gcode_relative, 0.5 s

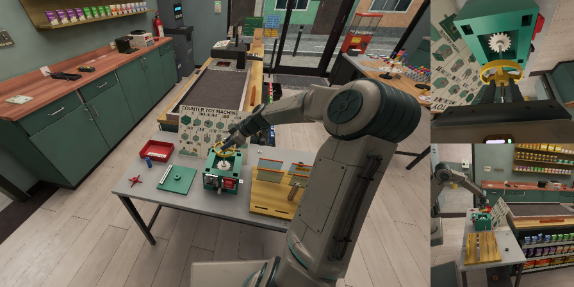R 579 92 218, 18 59 -79, -96 29 0, 28. Base. Head -1 41. Camera 8 148 734, 75 -2 -66, -3 -100 0

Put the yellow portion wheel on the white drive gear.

G91 G1 X0.1 Y0.1 Z-70.4 A0.0 B0.0 C0.0 S18.4
